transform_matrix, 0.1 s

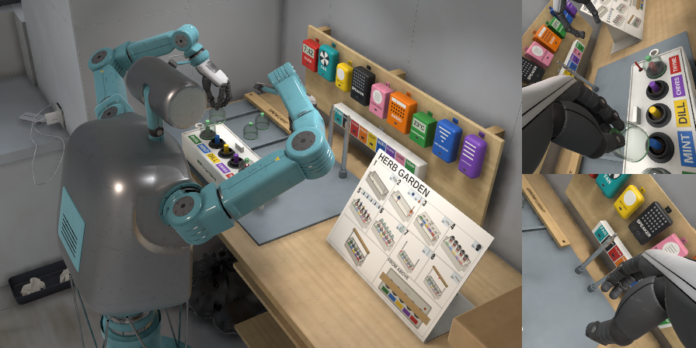R 557 -6 258, 0 0 -100, 94 33 0, 45, tips 15 17 125, 23 77 125, 6 77 125. L 435 282 230, 1 0 -100, -60 80 0, 3, tips 15 -37 124, 25 -53 125, 6 -57 125. Base. Camera -351 -1320 1193, 42 71 -57, 86 -50 1
right matrix: -0.335 0.942 -0.003 0.557 0.942 0.335 0.000 -0.006 0.001 -0.002 -1.000 0.258; gripper: 0.045; thumb: 0.015 0.017 0.125; index: 0.023 0.077 0.125; middle: 0.006 0.077 0.125
left matrix: -0.803 -0.597 0.005 0.435 -0.597 0.803 0.004 0.282 -0.006 0.000 -1.000 0.230; gripper: 0.003; thumb: 0.015 -0.037 0.124; index: 0.025 -0.053 0.125; middle: 0.006 -0.057 0.125
base: 0.000 0.000 0.000

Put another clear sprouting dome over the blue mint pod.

right matrix: -0.335 0.942 -0.001 0.557 0.942 0.335 -0.001 -0.006 -0.001 -0.001 -1.000 0.258
left matrix: -0.861 -0.509 0.001 0.428 -0.509 0.861 -0.004 0.272 0.001 -0.004 -1.000 0.187; gripper: 0.000; thumb: 0.016 -0.047 0.121; index: 0.023 -0.048 0.123; middle: 0.005 -0.051 0.122
